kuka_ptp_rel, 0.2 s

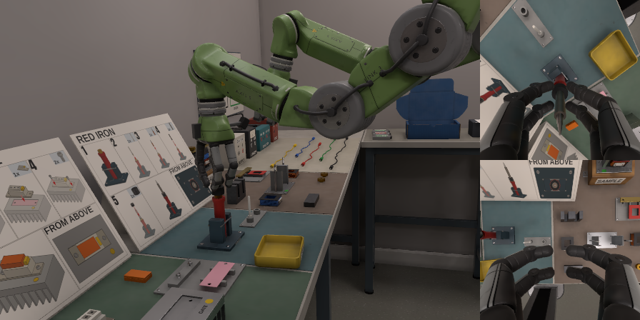R joints 0 -35 94 57 137 124 -133, 513 -199 237, 30 0 -95, 0 -100 0, 17, tips 18 -17 131, 18 16 130, -18 16 130, -18 -16 130. L joints -17 23 18 72 118 150 95, 561 55 144, 0 0 -100, -77 64 0, 18, tips 18 17 147, 18 -17 147, -18 -17 146, -18 17 147. Torso joints 830. Base. Camera 211 882 382, 33 -92 -21, -95 -32 -6

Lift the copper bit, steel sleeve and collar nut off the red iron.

R: GRIP(17.3)
L: PTP_REL {A1 -0.03, A2 -1.57, A3 3.96, A4 -2.43, A5 0.27, A6 -0.23, A7 -20.52}
L: GRIP(18.3)
